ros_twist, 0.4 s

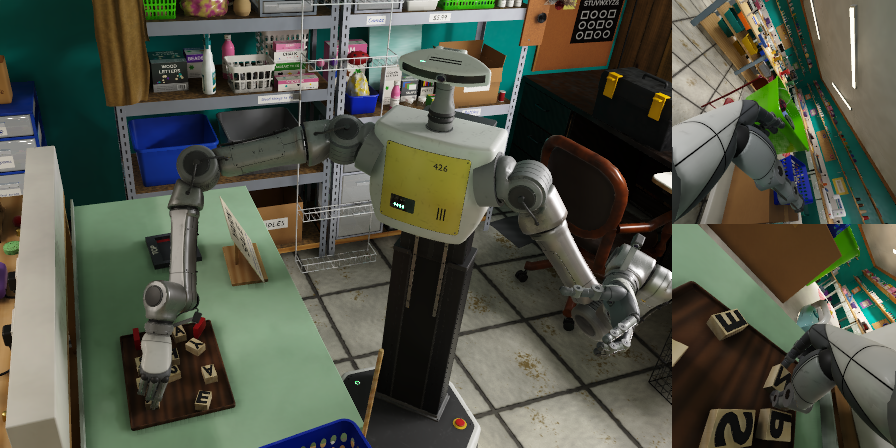R 712 -404 31, 16 -18 -97, 80 60 2, 24, tips 14 23 134, 17 79 136, 7 47 81, -11 43 72. L 484 438 468, 74 -67 12, -67 -70 24, 104, tips 9 10 133, 25 -112 135, 6 -113 135, -11 -113 131. Base. Camera 1507 389 1199, -77 -35 -53, -44 90 6

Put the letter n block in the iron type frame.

right_twist: {linear: {x: 0.001, y: 0.000, z: 0.006}, angular: {x: 0.00, y: 0.00, z: 0.00}}
right_gripper: {position: 0.007}
right_thumb: {thumb_x: 0.000, thumb_y: 0.028, thumb_z: -0.007}
right_index: {index_x: 0.003, index_y: -0.026, index_z: -0.007}
right_middle: {middle_x: 0.000, middle_y: 0.001, middle_z: -0.012}
right_ring: {ring_x: -0.001, ring_y: 0.000, ring_z: -0.011}
left_twist: {linear: {x: 0.000, y: 0.000, z: 0.000}, angular: {x: 0.00, y: 0.00, z: 0.00}}
left_gripper: {position: 0.104}
left_thumb: {thumb_x: 0.000, thumb_y: 0.000, thumb_z: 0.000}
left_index: {index_x: 0.000, index_y: 0.000, index_z: 0.000}
left_middle: {middle_x: 0.000, middle_y: 0.000, middle_z: 0.000}
left_ring: {ring_x: 0.000, ring_y: 0.000, ring_z: 0.000}
cmd_vel: {linear: {x: 0.000, y: 0.000}, angular: {z: 0.000}}
